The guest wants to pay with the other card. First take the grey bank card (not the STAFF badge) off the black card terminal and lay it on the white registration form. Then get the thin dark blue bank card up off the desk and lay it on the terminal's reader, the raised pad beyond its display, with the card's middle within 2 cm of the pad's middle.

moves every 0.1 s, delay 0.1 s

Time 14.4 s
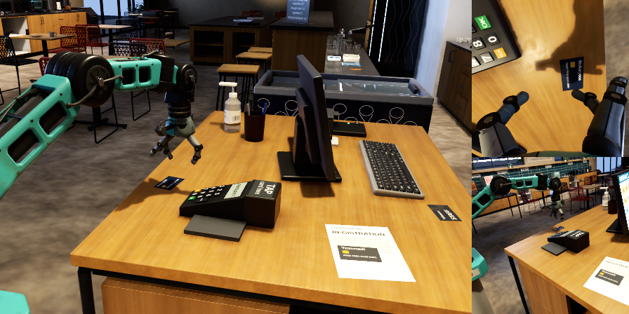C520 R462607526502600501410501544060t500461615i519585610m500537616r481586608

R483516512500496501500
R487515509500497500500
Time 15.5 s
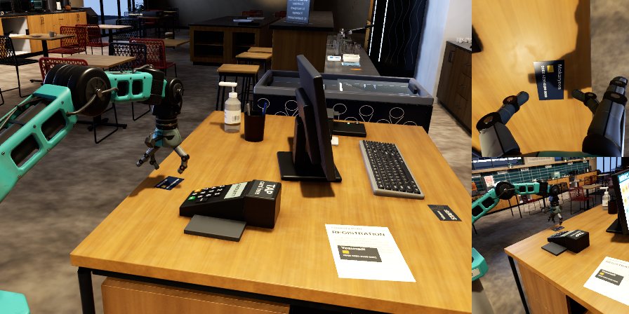C520 R453618533500600500407500536060t500461615i519585610m500537616r481586608

R502517502500499500500
R501516501
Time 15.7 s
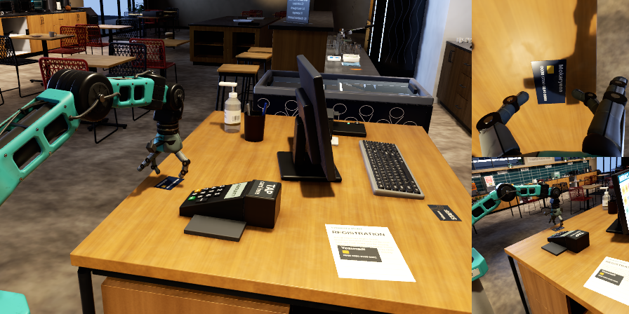C520 R453622534500600500407500536060t500461615i519585610m500537616r481586608

R500513500
R500511500
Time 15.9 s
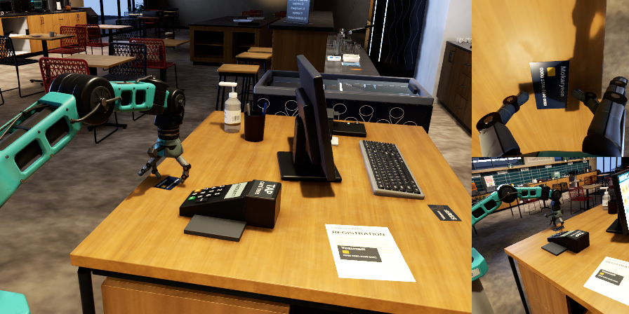C520 R453625534500600500407500535060t500461615i519585610m500537616r481586608

R500511500t500501500
R500512500
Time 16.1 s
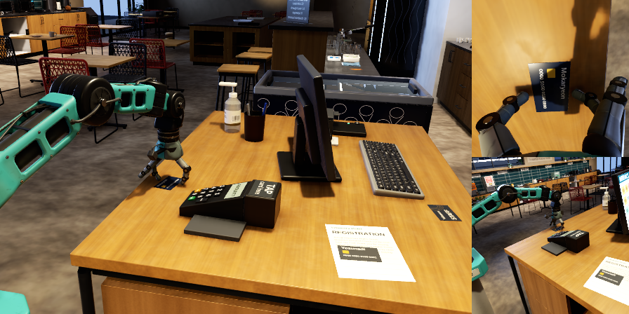C520 R454626534500600500407500536061t500462614i519585610m500537615r481586608

Rt500500502
Rm500499502
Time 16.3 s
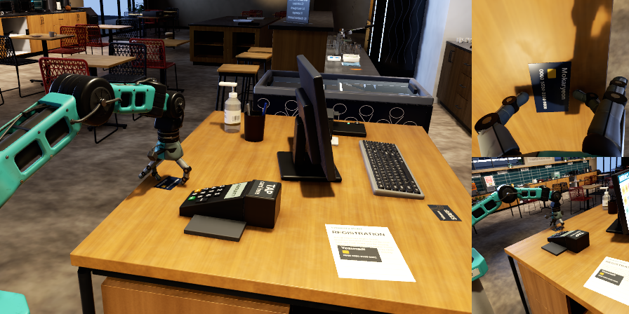C520 R454627534501600500407501536061t500462613i519585610m500538614r481586608

R499511500
Rt500503500m500496499
Rt500506495m500493495
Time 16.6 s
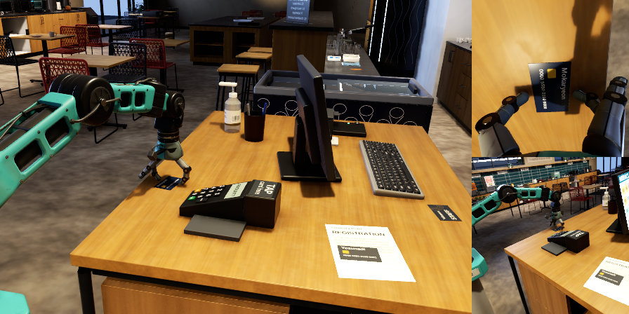C520 R454626534501600500407501536061t500461613i519585610m500537615r481586608

Rt500510495m500489495
Rt500513496m500489496
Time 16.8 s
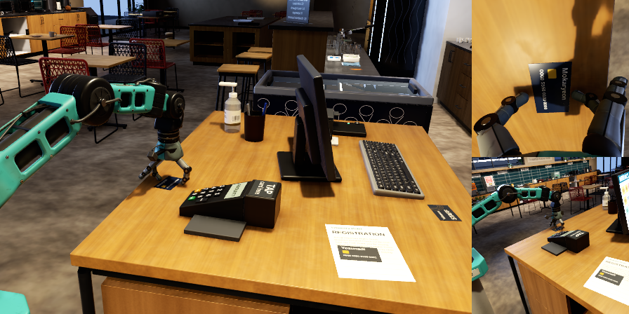C520 R454627534501600500407501536056t500462611i519585610m500534612r481586608

Rt500505502i500501499m500494500r500499501
Rt500508500i500498502m500489496r500497503
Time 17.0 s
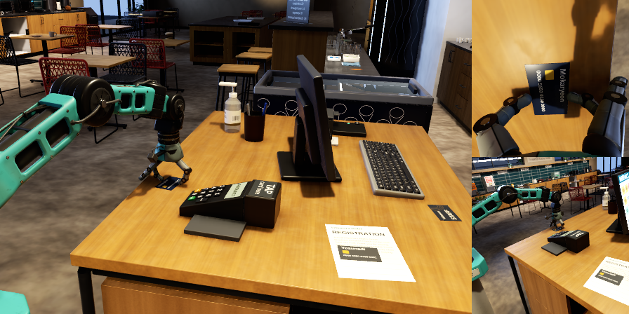C520 R454628534501600500407501536045t500468608i519585610m500528609r481586608

Rt500511498i500495504m500484493r500495504
Ri500494505m500485493r500495504
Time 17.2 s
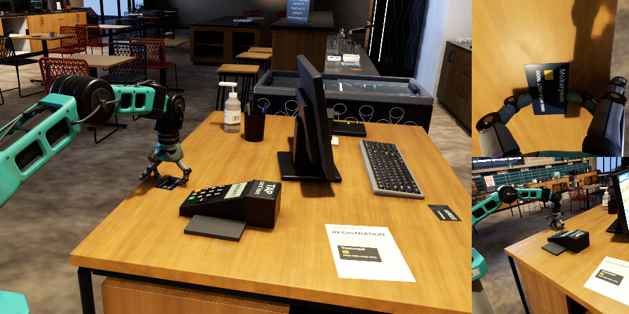C520 R454628534501600500407501536046t500467609i519584611m500528610r481585609

R499505500t500512496i500493505m500484493r500495504
R499502500t500513496i500495504r500495504
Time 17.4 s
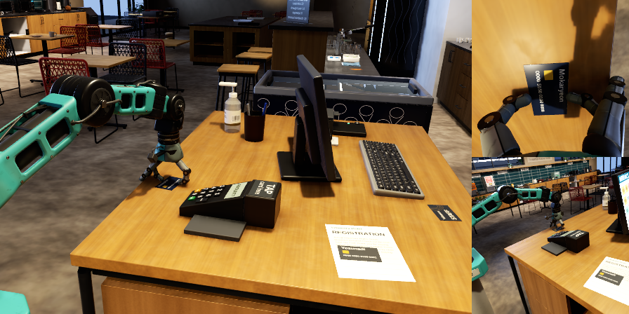C520 R454628535500600500407500536046t500466608i519582612m500528609r481583611

R499498500i500494504r500495504
R500494499
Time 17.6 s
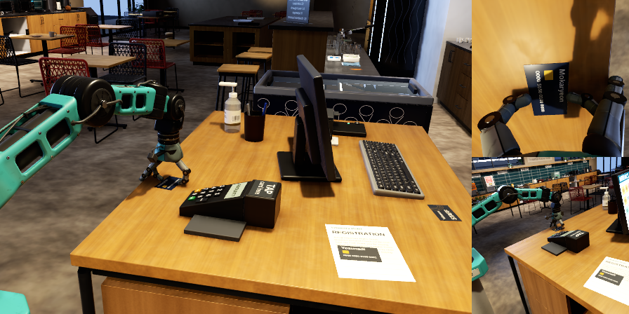C520 R453628535500600500407500536046t500467608i519581613m500528609r481582612

R501490499i500495504r500495504
R500488500i500494504r500494504
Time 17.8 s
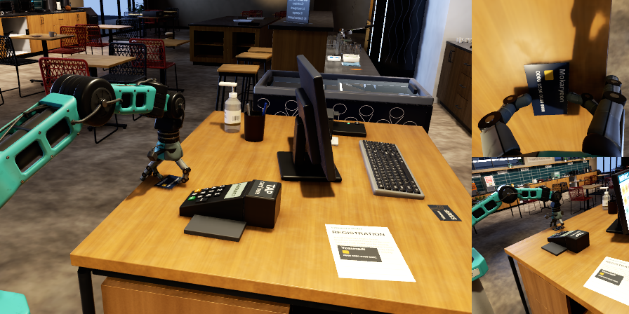C520 R453626534500600500407500536046t500467608i519577615m500528609r481579614

R500488500
R500492500r500494504
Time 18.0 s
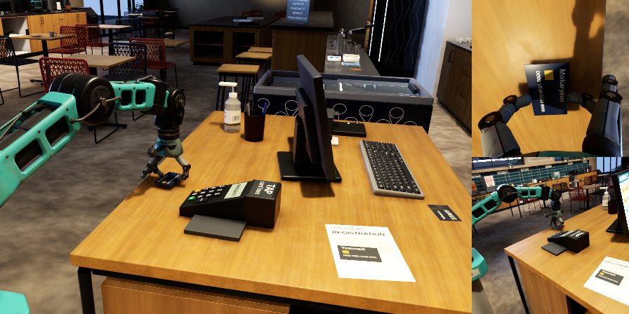C520 R453623534500600500407500535046t500467608i519574618m500528609r481575617

R500497500i500497502r500494503
Ri500497502r500494503
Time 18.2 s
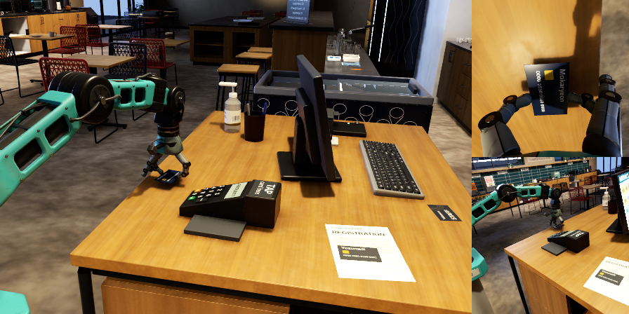C520 R453622534500600500407500536046t500467608i519573619m500528609r481573618

hold
Ri500505497r500506496
Ri500508495r500510494
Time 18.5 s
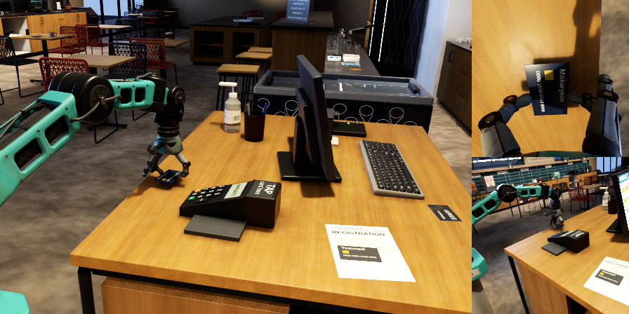C520 R453622534500600500407500536046t500467608i519571620m500528609r481569620

hold
Ri500505496r500509494
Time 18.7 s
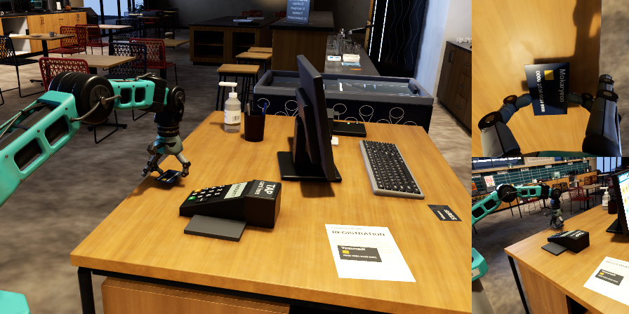C520 R453622534500600500407500536046t500467608i519575618m500528609r481574617

Ri500504497r500508494
Rr500507494
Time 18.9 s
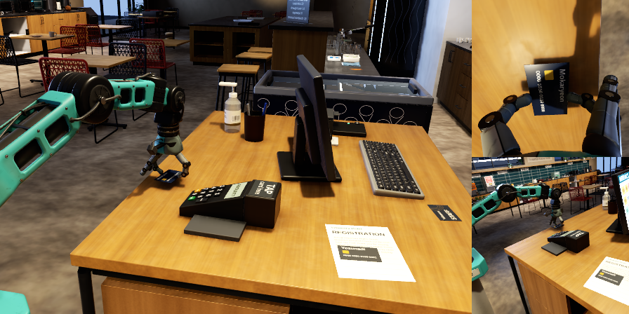C520 R453622534500600500407500536046t500467608i519578615m500528609r481579614

Rr500506495
Ri500503497
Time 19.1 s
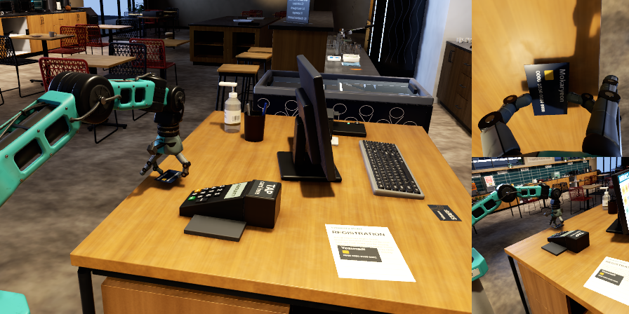C520 R453622534500600500407500536046t500467608i519580614m500528609r481584610

hold
hold
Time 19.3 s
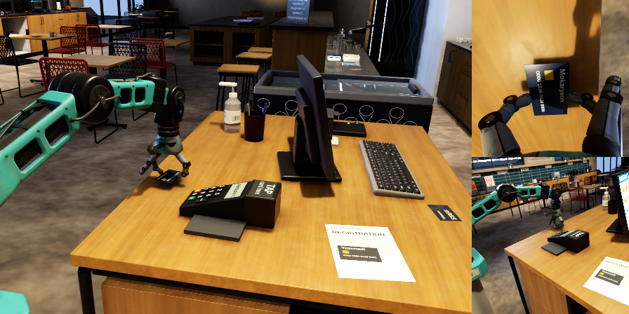C520 R453622534500600500407500536046t500467608i519580613m500528609r481587608

R504491497500501500500
R510482493501502500500
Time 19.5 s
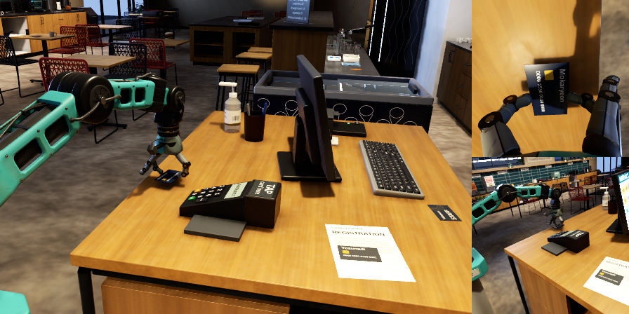C520 R453622534500600500407500536046t500467608i519579615m500528609r481587607

R519477487502504499500
R527477481501506499500
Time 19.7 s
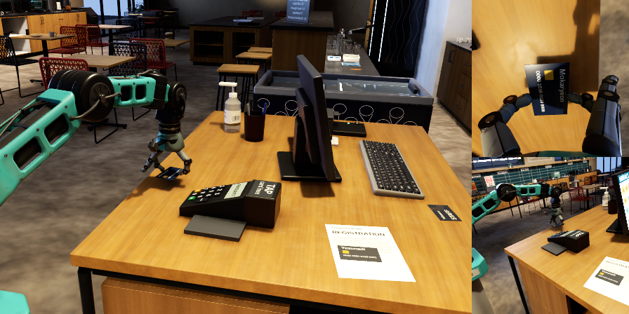C520 R455619533500600501407500537046t500467608i519578615m500528609r481587607

R534476475502508499500
R539478471502509499500
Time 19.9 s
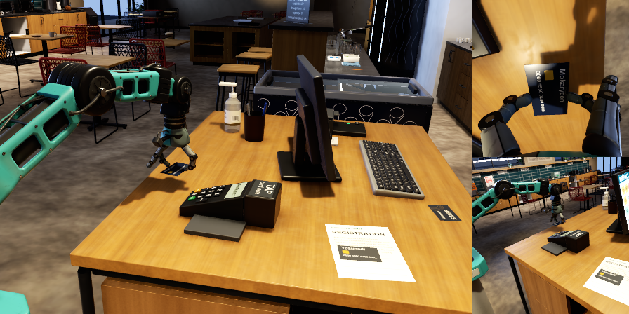C520 R462613528501600502409500542046t500467608i519578615m500528609r481587607

R541479469503509499500
R542482469503509499500
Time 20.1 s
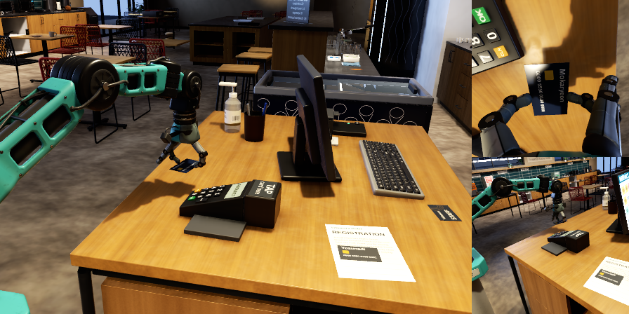C520 R469609523502600503412500547046t500467608i519578615m500528609r481587607

R543484468503509498500
R543487468502509498500
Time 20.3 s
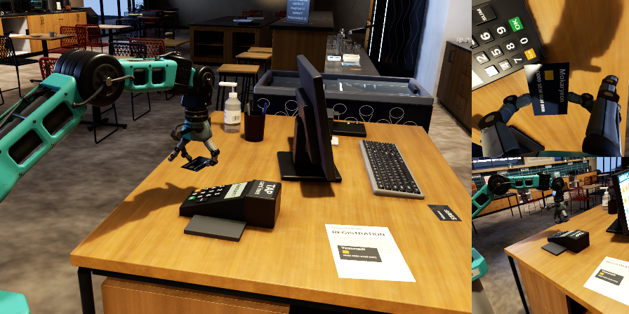C520 R478605516503600506415500552046t500467608i519578615m500528609r481587607

R544489468502510498500
R545492468502510498500
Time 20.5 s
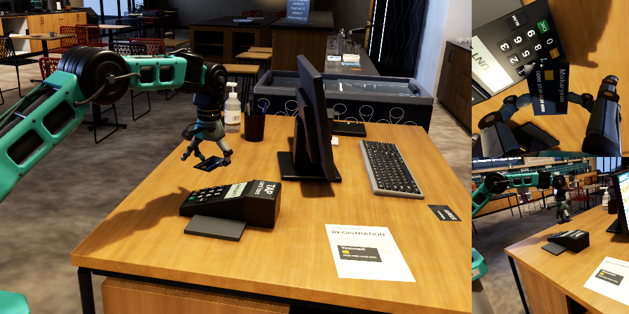C520 R489601507505600507420500560046t500467608i519578615m500528609r481587607

R542495469502509498500
R540497471502508498500
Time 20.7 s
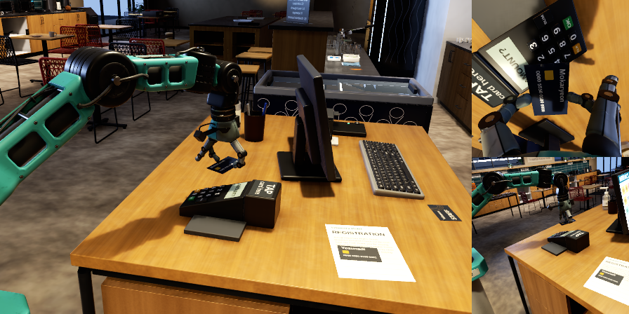C520 R496600502507599508423500564046t500467608i519578615m500528609r481587607

R536501474501507498500
R532504476501507499500
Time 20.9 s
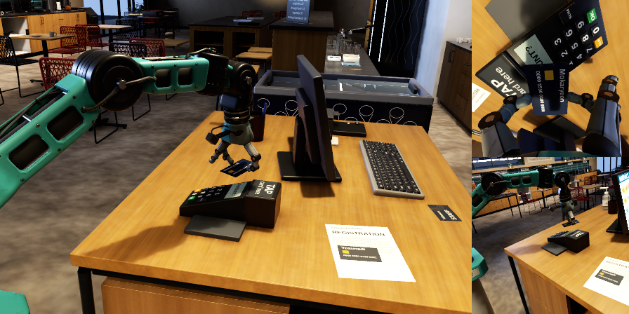C520 R507599494509599509428500570046t500467608i519578615m500528609r481587607

R525508481501506499500
R520512485500504499500
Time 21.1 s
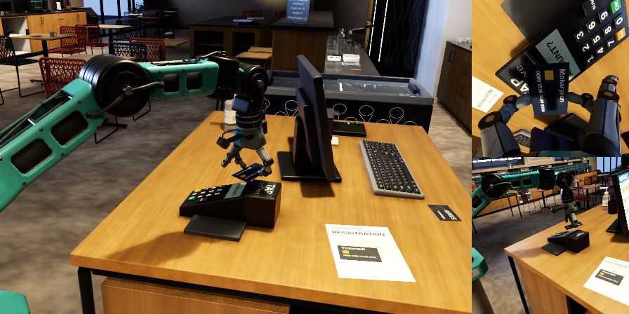C520 R511600490510599509431500572046t500467608i519578615m500528609r481587607

R513514491500502500500
R508514494500502500500
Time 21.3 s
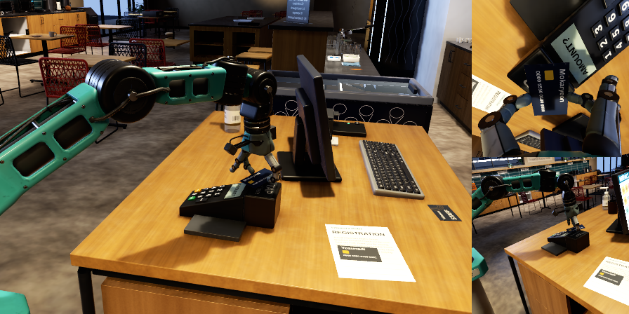C520 R516603486511599509433500574046t500467608i519578615m500528609r481587607

R503513498
R500511500
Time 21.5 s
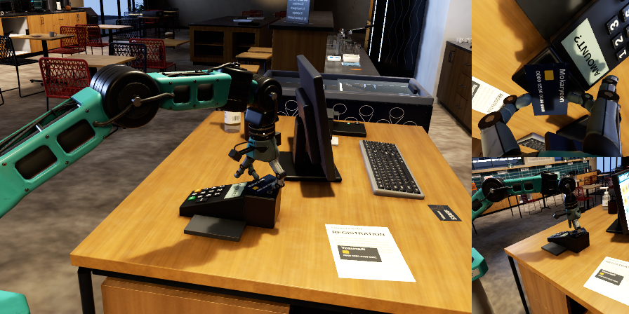C520 R518606485511599509434500576046t500467608i519578615m500528609r481587607

R500507500
hold
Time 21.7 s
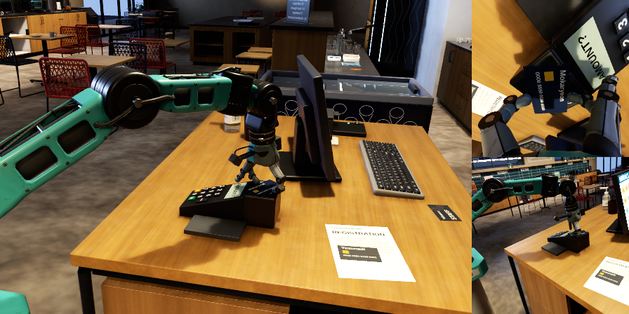C520 R518608485511599509435500576047t500467608i519578615m500528609r481587607

hold
R499502500t500506498i500502499m500491497
R500501500t500500501i500501500m500499500
Rt500499501m500501500
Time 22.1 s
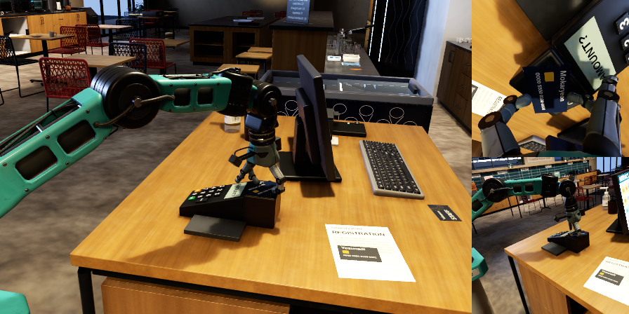C520 R518608485511599509434500576047t500467608i519579615m500528609r481587607

R500500500
R499499500m500502500
